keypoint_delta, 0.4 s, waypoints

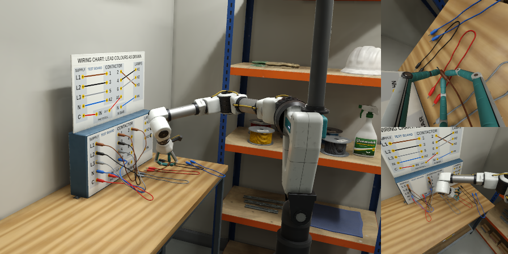R -81 628 1750, 11 78 61, -6 62 -78, 14, tips 0 -20 200, 10 2 196, -10 2 196. Base. Camera 1525, 1 24 97, 100 -5 0

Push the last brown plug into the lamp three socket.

R509456546424519473442499497t500501500i483497494m516498494 B500500500
